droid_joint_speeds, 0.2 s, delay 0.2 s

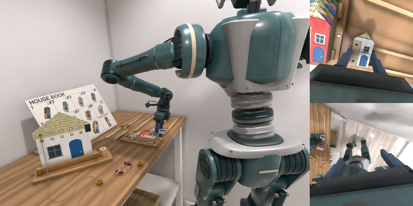R joints -16 142 65 121 -30 88 -112, 251 -131 477, 0 0 -100, 0 -100 0, 110. L joints 68 63 -110 121 -132 72 -46, 336 300 23, 12 20 -97, 89 -46 1, 57. Torso joints 478. Base. Camera -575 378 438, 96 -7 -27, -9 -99 -5

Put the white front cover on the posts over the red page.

[0.00, 0.00, 0.00, 0.00, 0.00, 0.00, 0.00, 0.00, 0.09, 0.08, 0.05, 0.13, 0.10, 0.11, -0.04, 0.55, 0.000, 0.000, 0.000, 0.00]
